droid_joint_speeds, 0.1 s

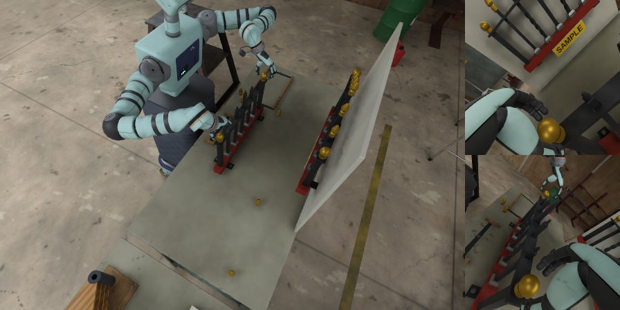R joints 63 89 -36 101 151 -91 -12, 447 -305 275, -1 1 -100, 34 94 0, 45, tips 12 11 105, 20 68 106, 5 69 105. L joints 89 58 -55 125 112 -126 131, 446 116 259, 0 0 -100, -100 -8 0, 46, tips 13 -10 104, 20 -68 105, 5 -68 105. Torso joints 264. Base. Camera 744 -801 1015, -23 49 -84, 88 48 4

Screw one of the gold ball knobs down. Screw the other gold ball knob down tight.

[-0.11, 0.02, 0.01, 0.05, -0.06, 0.11, -0.08, 0.43, 0.000, 0.000, 0.000, 0.000, 0.000, 0.000, 0.000, 0.000, 0.000, 0.00, 0.00, 0.00, 0.01, 0.00, 0.00, 0.01, 0.43, 0.000, 0.000, 0.000, 0.000, 0.000, 0.000, 0.000, 0.000, 0.000, 0.000, 0.000, 0.000, 0.00]
